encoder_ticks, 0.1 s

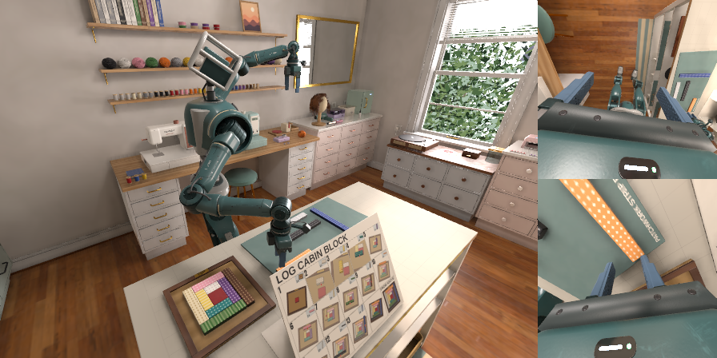R joints -53 33 62 106 -121 94 -23, 90 -595 914, -1 0 -100, -20 -98 0, 45. L joints 141 6 -132 48 -33 104 -151, 513 117 1385, 0 0 -100, 0 -100 0, 110. Torso joints 499. Base. Camera -212 -1173 1555, 37 81 -45, 91 -41 0
1442,2419,2756,3255,675,3112,1789,45,3648,2118,541,2595,1676,3230,332,110,499,0,0,2048

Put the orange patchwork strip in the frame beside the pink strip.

1451,2478,2713,3247,691,3096,1700,45,3648,2118,541,2594,1676,3230,332,110,499,0,0,2048
